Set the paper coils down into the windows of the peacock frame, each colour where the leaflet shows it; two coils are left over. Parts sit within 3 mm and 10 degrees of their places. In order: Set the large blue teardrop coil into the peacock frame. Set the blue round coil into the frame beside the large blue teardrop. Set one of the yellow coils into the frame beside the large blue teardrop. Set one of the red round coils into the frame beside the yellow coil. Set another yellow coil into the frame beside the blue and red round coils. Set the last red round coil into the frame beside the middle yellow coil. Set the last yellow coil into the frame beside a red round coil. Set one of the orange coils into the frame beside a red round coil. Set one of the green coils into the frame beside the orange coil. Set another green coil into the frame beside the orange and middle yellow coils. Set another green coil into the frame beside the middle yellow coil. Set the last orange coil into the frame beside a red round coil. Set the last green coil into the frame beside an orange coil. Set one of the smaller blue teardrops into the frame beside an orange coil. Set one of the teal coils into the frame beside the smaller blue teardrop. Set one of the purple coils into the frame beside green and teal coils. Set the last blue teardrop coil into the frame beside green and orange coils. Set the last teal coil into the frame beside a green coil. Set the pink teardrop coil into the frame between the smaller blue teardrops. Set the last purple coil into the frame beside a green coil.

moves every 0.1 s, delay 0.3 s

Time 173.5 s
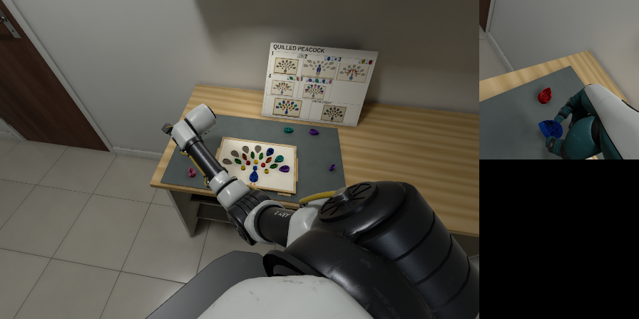C552 R467659395500600500459500591011t515528625i515565626m507544568r490541561l479540555e518622304 E460552

R540496498499460500500
R541498498499460500500
R541499498499460501500
R540499499499461501500
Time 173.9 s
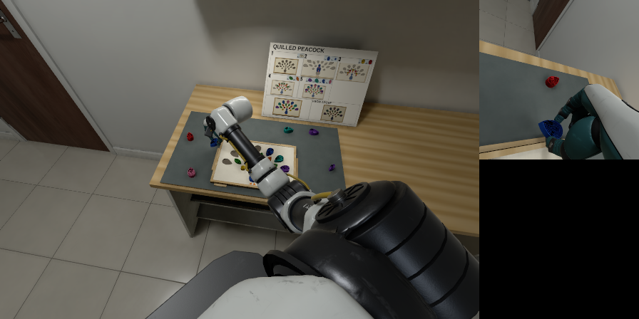C552 R482658394501600501418500557011t515528625i515565626m507544568r490541561l479540555e540618312 E460552

R538499499499463501500
R532500499499469500500
R525502499499475500500
R517506499500483500500
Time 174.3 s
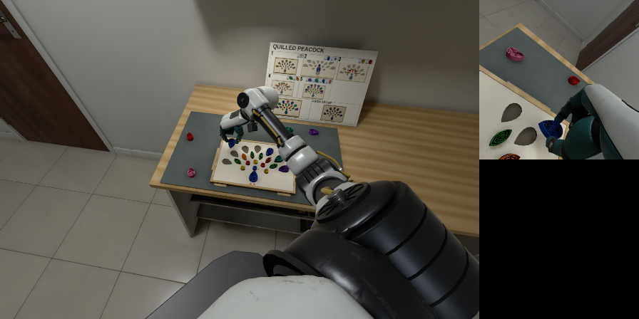C552 R497658393500600501400500506011t515528625i515565626m507544568r490541561l479540555e550608321 E460552

R511510498500490500500
R505511498
R502510498500498499500
R500506498
